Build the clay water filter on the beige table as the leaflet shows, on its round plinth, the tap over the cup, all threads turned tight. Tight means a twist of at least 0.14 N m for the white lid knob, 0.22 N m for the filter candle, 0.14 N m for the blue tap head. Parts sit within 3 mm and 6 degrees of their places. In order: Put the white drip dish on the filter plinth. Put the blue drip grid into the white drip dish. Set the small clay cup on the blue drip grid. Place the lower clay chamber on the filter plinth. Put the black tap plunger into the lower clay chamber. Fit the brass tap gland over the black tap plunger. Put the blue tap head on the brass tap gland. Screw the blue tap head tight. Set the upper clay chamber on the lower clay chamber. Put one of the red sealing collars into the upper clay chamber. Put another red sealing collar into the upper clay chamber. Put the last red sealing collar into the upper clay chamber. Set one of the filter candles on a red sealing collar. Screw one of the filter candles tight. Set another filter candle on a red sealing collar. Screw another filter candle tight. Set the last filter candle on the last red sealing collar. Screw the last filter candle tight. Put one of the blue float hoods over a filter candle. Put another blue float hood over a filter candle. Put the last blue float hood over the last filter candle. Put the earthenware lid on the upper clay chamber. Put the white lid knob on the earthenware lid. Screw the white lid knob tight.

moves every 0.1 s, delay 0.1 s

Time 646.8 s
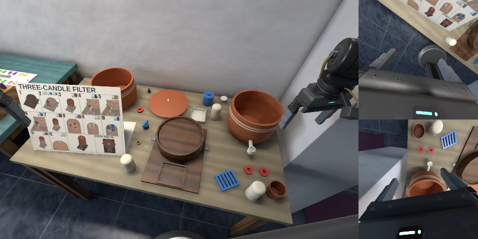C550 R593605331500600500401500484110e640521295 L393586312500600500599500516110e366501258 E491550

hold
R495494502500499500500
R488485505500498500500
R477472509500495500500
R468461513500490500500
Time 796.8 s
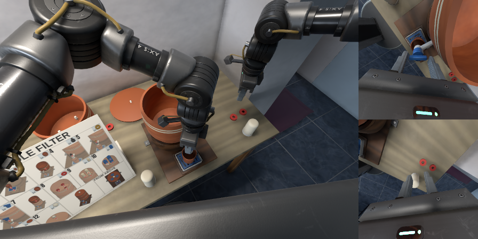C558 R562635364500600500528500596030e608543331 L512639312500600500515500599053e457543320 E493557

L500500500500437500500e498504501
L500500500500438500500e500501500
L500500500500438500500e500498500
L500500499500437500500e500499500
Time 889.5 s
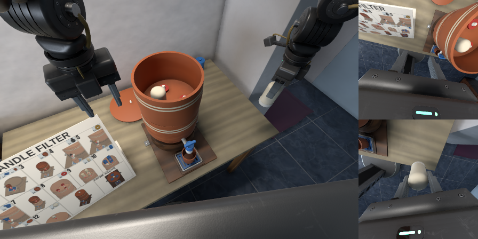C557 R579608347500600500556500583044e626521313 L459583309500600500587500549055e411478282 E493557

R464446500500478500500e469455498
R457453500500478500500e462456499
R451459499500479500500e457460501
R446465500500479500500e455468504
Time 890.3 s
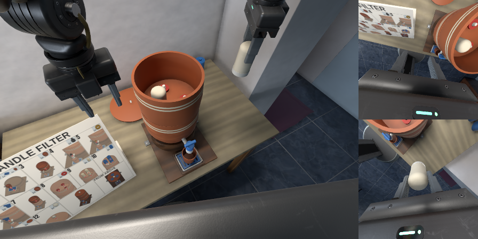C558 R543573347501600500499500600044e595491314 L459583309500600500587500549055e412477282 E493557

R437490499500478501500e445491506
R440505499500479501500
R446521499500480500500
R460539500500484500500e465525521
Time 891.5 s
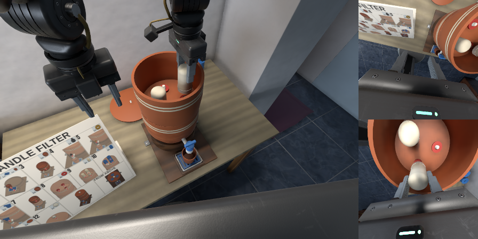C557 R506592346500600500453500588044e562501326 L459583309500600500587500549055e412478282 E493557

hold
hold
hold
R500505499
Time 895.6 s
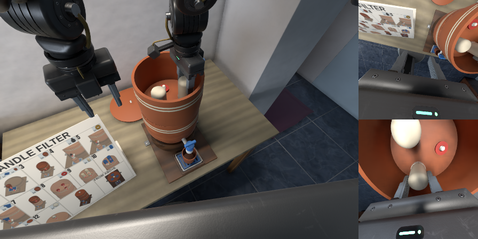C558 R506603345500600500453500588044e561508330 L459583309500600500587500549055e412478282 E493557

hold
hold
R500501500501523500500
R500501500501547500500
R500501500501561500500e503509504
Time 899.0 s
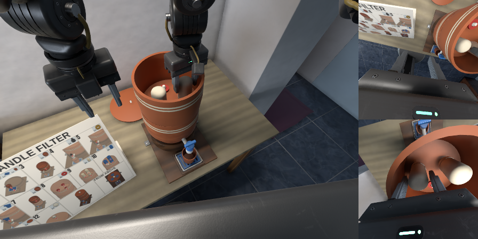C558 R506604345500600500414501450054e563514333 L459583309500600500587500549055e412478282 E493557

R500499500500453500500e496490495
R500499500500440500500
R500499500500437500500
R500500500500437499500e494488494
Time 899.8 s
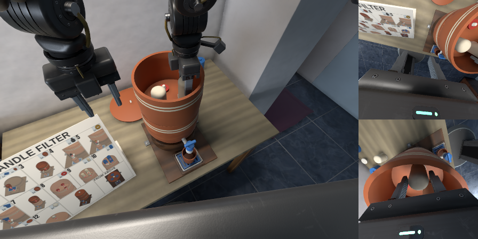C558 R506603346500600501535500406054e560507330 L459583309500600500587500549055e412477282 E493557

R500499500500436499500
R500500500500436499500e493488493
R500500500500437500500
R500500499499436500500
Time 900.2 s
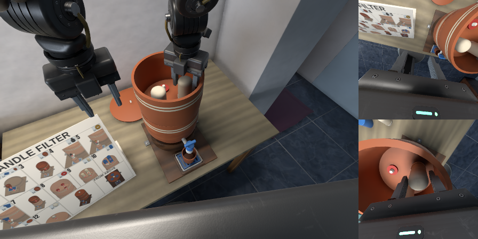C558 R506604346501600501594500467054e558502327 L459583309500600500587500549055e411477282 E493557

R500499500500436500500e498497498
R500499500500437500500e500500500
R500500500500436500500e501502501
R500501500500436500500
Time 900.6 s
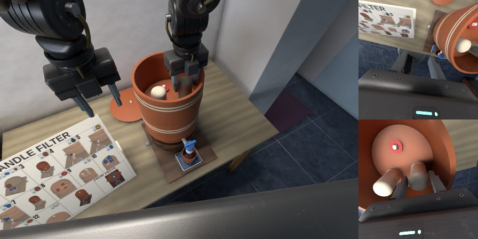C557 R506604346500600501586499551054e557501326 L459583309500600500587500549055e412478282 E493557

R500500500500437500500e500501500
R500499500500437499500
R500500500500436500500e501502501
R500500500500436500500
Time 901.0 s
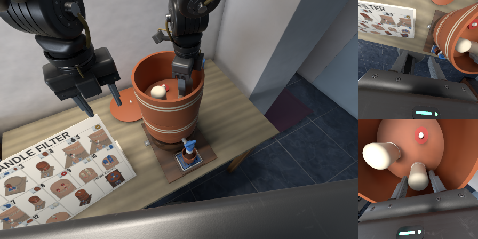C558 R506603346500600501517499599054e557500325 L459583309500600500587500549055e411477282 E493557

R500500500500440500485e503503503
R500500500500461500500
R500500500500483500500
hold
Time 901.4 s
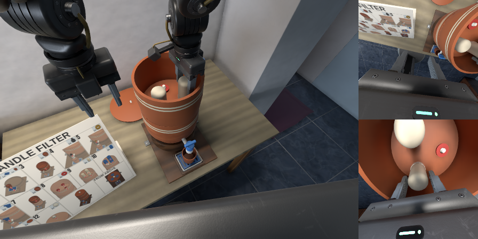C557 R506604346500600501444499583047e557501326 L459583309501600500587500549055e411478282 E493557

hold
hold
R500500500500504500493
R500500500500525500504
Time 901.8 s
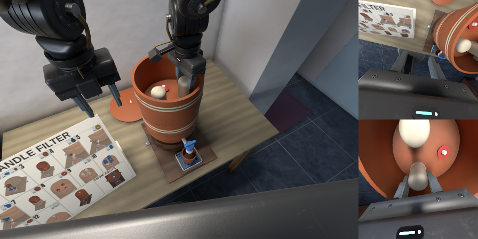C557 R506604346500600501441500581044e557501326 L459583309500600500587500549055e411478282 E493557

R500500500500548500500
R500500500500560500500
R500500500500564500500
R500500500500564500500
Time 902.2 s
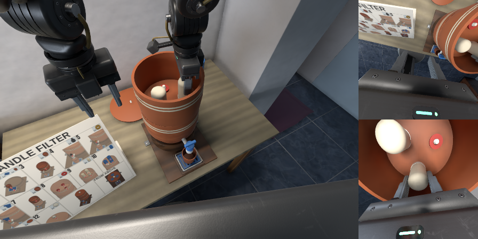C558 R506604345500600500490500600044e559504328 L459583309500600500587500549055e411478282 E493557

R500500500500564500500
R500500500500564501500
R500500500500564501500e505510505
R500500500501564501500
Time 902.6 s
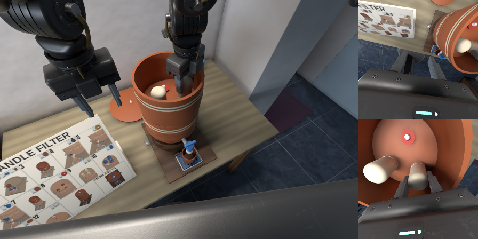C558 R506604346501600500570499571044e561509331 L459583309500600500587500549055e411478282 E493557

R500500500501564501500
R500500500501565500500
R500500500500564500500e503509504
R500500500501564500500e500500500
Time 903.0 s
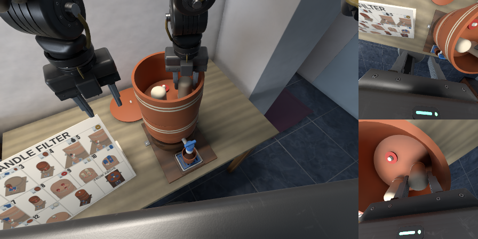C558 R506604346501600500600499491044e563514333 L459583309500600500587500549055e411478282 E493557

R500500500501564500500e500499499
R500500500501564500500e500499499
R500500500501564500500e500498499
R499500500501564500500
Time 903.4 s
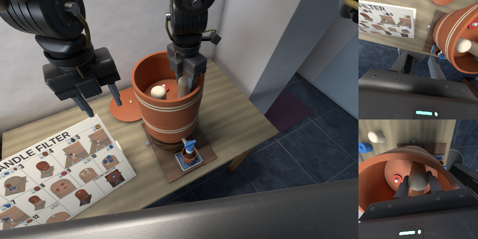C558 R506604346500600500557500418044e563514333 L459583309500600500587500549055e411477282 E493557

R499500500501564500500e500500500
R499500500501564500500e500497499
R499500500501565500500
R500500500501564500500e501502501
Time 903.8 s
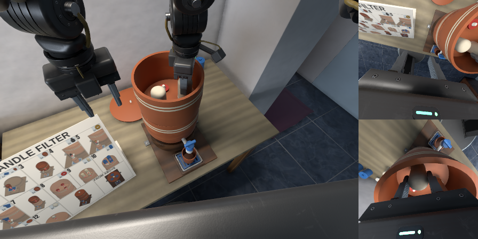C558 R506604346500600500473500404044e563514333 L459583309500600500587500549055e411477282 E493557

R500500500501560500500e500498499
R500500500501540500500
hold
hold
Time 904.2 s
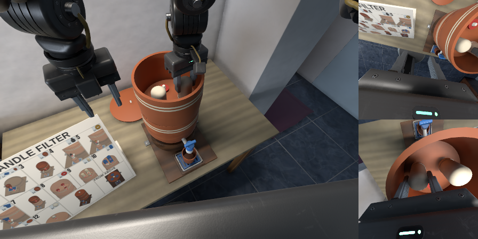C557 R506604345500600500414500450044e563514333 L459583309500600500587500549055e411477282 E493557

hold
R500500501501500500510
hold
hold
R500500500
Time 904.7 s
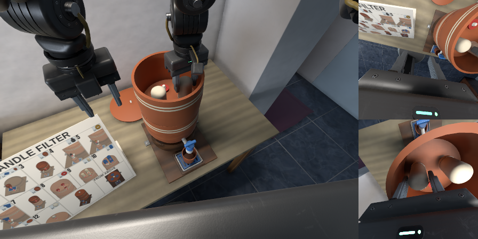C557 R506604346500600500412500452054e563514333 L459583309500600500587500549055e411477282 E493557

R500500499500496500500
R500499499500476500500
R500499500500453499500e496491496
R500499500500440499500
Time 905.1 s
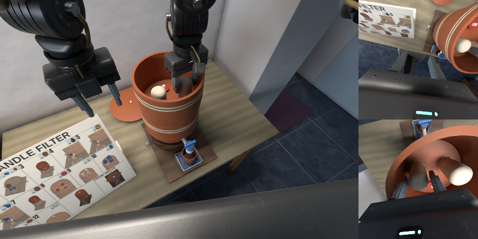C558 R506604346500600500418500442054e563514333 L459583309500600500587500549055e411477282 E493557

R499500500500437500500e495487494
R499500499500436500500
R500500500500436500500
R500500500500436500500
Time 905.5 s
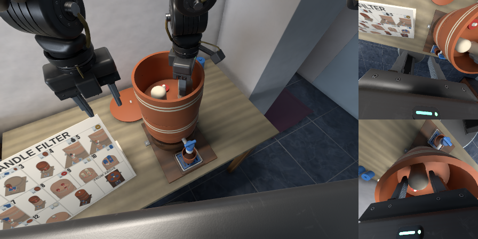C558 R506604346500600500489500401054e561509331 L459583309500600500587500549055e412477282 E493557

R501500500500436500500e494487493
R500500500500436500500
R500499500500436500500
R500499499500435500500
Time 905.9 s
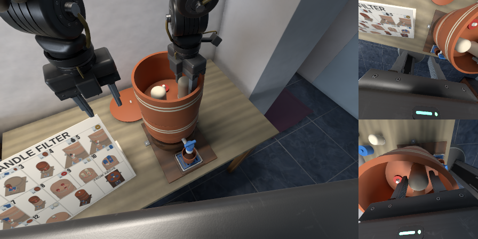C558 R506604346500600500570500428054e559505328 L459583309500600500587500549055e411477282 E493557

R501500500500436500500e492488492
R500500500500436500500e494491494
R500500500500436500500e497497498
R500500500500435500500
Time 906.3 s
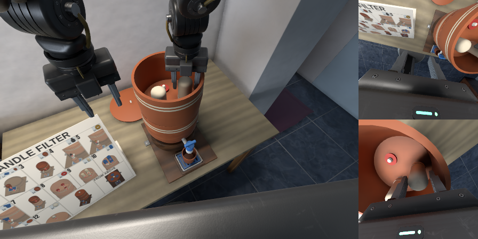C558 R506604346500600500600500507054e557501326 L459583309500600500587500549055e411477282 E493557

R500500500500435500500e500500500
R500499500500436500500
R500500500500436500500e501502501
R500500500501436500500
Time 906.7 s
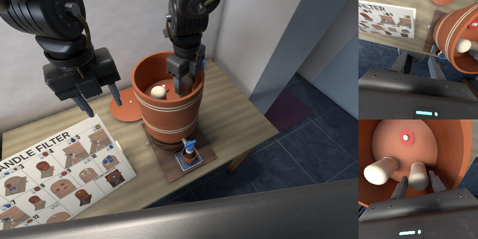C558 R506604346500600500557500582054e557500326 L459583309500600500587500549055e411477282 E493557

R500500500500436500500e502503502
R500499500500436500500
R500500500500440500484e500500500
R500500500500460500500
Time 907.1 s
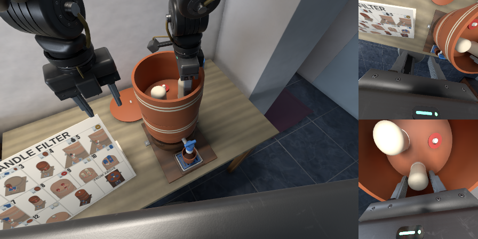C557 R506604346500600500473500596054e557500326 L459583309500600500587500549055e411477282 E493557

hold
hold
hold
hold
R500500500500504500493
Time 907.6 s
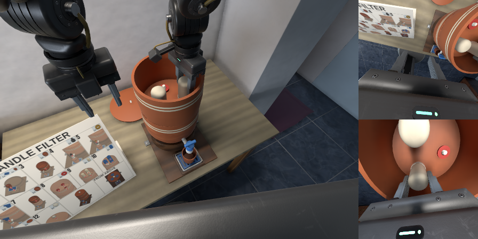C557 R506604346500600500441500581044e557500326 L459583309500600500587500549055e411477282 E493557

R500500500500524500504
R500500500500547500500
R500500500500561500500
R500500500500564500500
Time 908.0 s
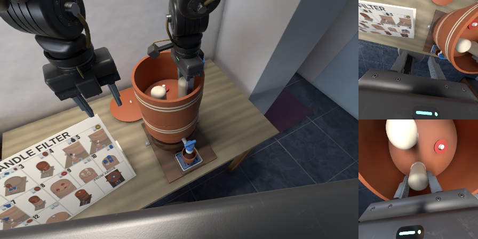C557 R506604346500600500469500595044e558502327 L459583309500600500587500549055e412477282 E493557

R500500500500565500500
R500500500500564500500
R500500500500564500500e504509505
R500500500500564500500
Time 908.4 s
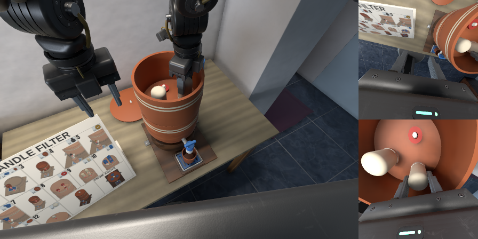C558 R506604346500600500553500585044e560507330 L459583309500600500587500549055e411477282 E493557

R500500500501565500500
R500500500501565500500
R500500500501565500500
R500500500501564500500e503509504
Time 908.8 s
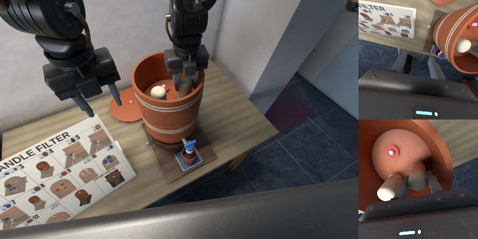C558 R506604346500600500599500513044e562511332 L459583309500600500587500549055e411477282 E493557

R500500500501564500500
R500500500501563500500e500499500
R500500500501564501500
R500500500501565501500e501500500
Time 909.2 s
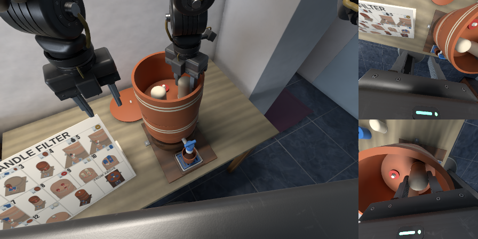C558 R506604346501600500573500432044e563515333 L459583309500600500587500549055e411477282 E493557

R499500500501564501500e500498499
R499500500501565500500
R499500500501564500500e500498499
R500500500501564500500e500498499
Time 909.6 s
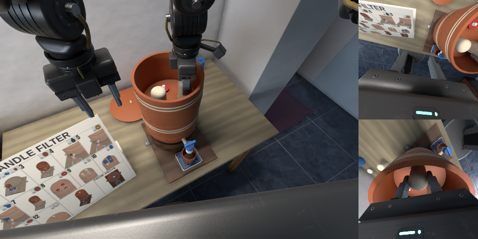C557 R506604346501600500494500400044e563515334 L459583309500600500587500549055e411478282 E493557

R500500500501564500500
R500500500501560500500
R500500500501540500500
hold
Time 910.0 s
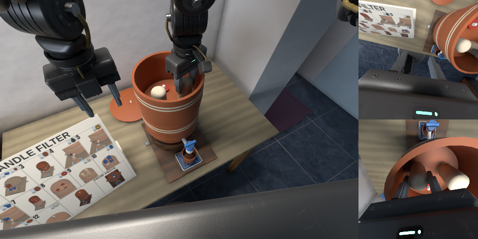C558 R506604345500600500420500440044e564516334 L459583309500600500587500549055e412477282 E493557

R500499500501504500500
Re499495498
hold
hold
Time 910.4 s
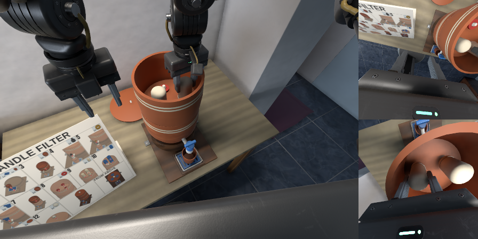C558 R506604345500600500412500453044e564517334 L459583309500600500587500549055e412477282 E493557

hold
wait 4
R500498500501500500510
hold
hold
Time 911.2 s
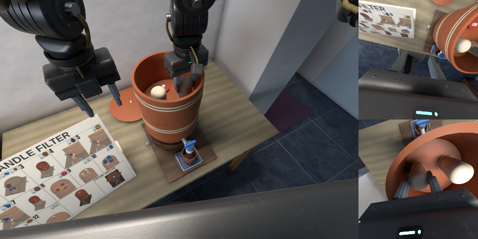C558 R506604345500600500412500453050e564516334 L459583309500600500587500549055e411477282 E493557

hold
R500501500500487500500
R500501500500463500500
R500500500500444499500
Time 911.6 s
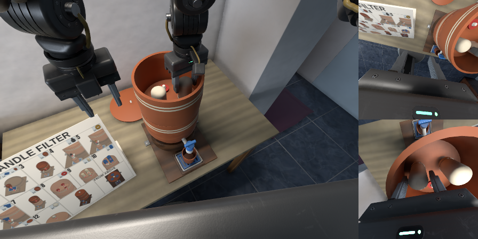C557 R506604346500600501418500443054e564516334 L459583309500600500587500549055e411477282 E493557

R500499500500437499500e495488495
R500500500500436499500
R500500500500436500500
R500500499500435500500e496488494
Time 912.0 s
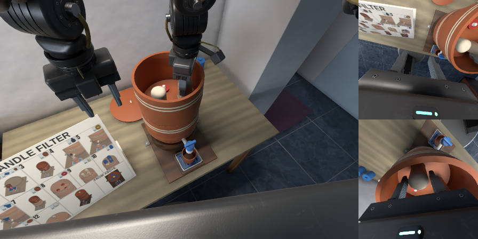C557 R506604346501600501489501401054e562512332 L459583309501600500587500549055e412478282 E493557

R500500500500436500500
R500499500500435500500
R500499500500436499500e494489494
R500500500500436499500
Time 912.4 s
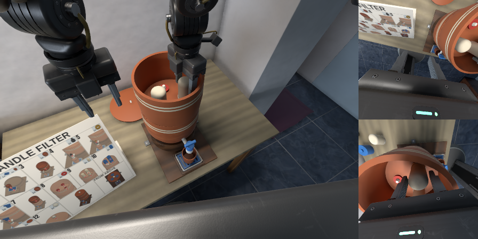C558 R506604346500600501570500429054e561508330 L459583309500600500587500549055e411477282 E493557

R500500499500436500500e493488493
R500500499500436500500
R500499500500436500500
R500500500500436500500e493489493
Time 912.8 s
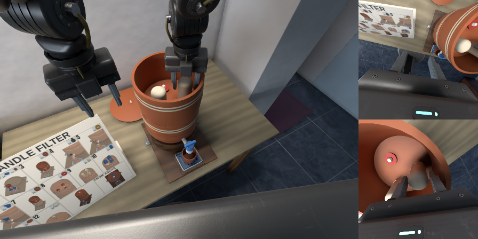C558 R506604345500600501600500508054e558503327 L459583309500600500587500549055e412477282 E493557

R500500500500436500500e496495497
R500500500500436499500
R500500500500436500500e502503501
R500499500500436500500
